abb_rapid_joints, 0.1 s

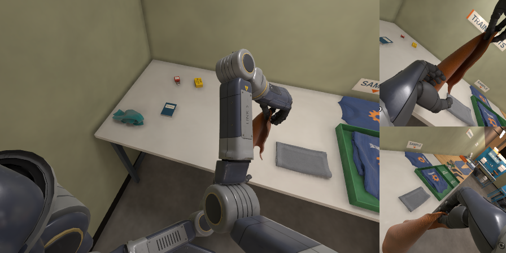R joints -48 56 29 70 -77 -106 64, 548 -93 438, 6 -16 -98, 37 -91 18, 0, tips 10 39 125, 22 50 126, 5 54 126, -12 47 122, -28 49 109. L joints -14 -11 -31 83 69 32 10, 432 -69 264, 60 -78 -20, -80 -59 -8, 43, tips 15 -18 124, 21 -76 126, 4 -75 125, -13 -76 122, -28 -78 109. Torso joints 819. Base. Head 18 52. Camera 105 24 873, 58 19 -79, 31 -95 0
T_ROB_R: MoveAbsJ [-48.4,56.3,29.3,70.3,-77.4,-106.0,64.0], vmax, fine, tool0;
T_ROB_R: g_MoveTo 0.0;
T_ROB_R: Set_thumb [10.1,38.9,125.4];
T_ROB_R: Set_index [21.7,50.4,125.7];
T_ROB_R: Set_middle [4.9,53.6,126.2];
T_ROB_R: Set_ring [-12.3,46.9,121.7];
T_ROB_R: Set_little [-27.6,48.7,109.4];
T_ROB_L: MoveAbsJ [-13.8,-10.9,-31.4,82.9,69.3,32.0,10.1], vmax, fine, tool0;
T_ROB_L: g_MoveTo 42.6;
T_ROB_L: Set_thumb [15.2,-17.9,124.3];
T_ROB_L: Set_index [20.6,-75.7,125.7];
T_ROB_L: Set_middle [4.1,-75.3,125.3];
T_ROB_L: Set_ring [-12.8,-76.3,121.8];
T_ROB_L: Set_little [-27.5,-78.2,109.3];
Set_torso [818.6];
Set_base [0.0,0.0,0.0];
Set_head [18.1,52.1];

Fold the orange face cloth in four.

T_ROB_R: g_MoveTo 0.4;
T_ROB_R: Set_thumb [19.0,73.0,109.9];
T_ROB_R: Set_index [19.3,33.2,118.1];
T_ROB_R: Set_middle [4.7,43.6,121.3];
T_ROB_R: Set_ring [-12.3,46.4,121.7];
T_ROB_R: Set_little [-27.5,48.7,109.4];
T_ROB_L: Set_thumb [15.1,-18.2,124.3];
T_ROB_L: Set_index [20.7,-75.5,125.7];
T_ROB_L: Set_ring [-12.8,-76.2,121.8];
T_ROB_L: Set_little [-27.4,-78.6,109.3];
